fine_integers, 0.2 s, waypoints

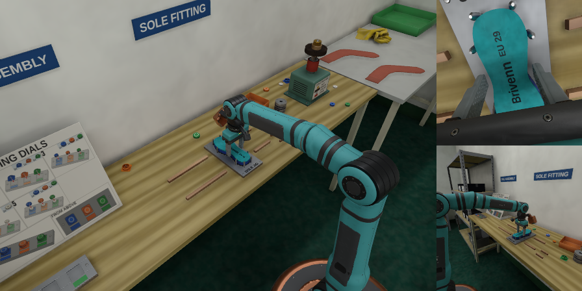R 641 -231 47, 0 0 -100, 28 96 0, 64. Camera 176 638 976, 39 -62 -68, -85 -53 -1
64053,-23064,4714,4468,31091,1,6351

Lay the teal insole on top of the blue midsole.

64047,-23117,5473,4452,31064,-13,6351
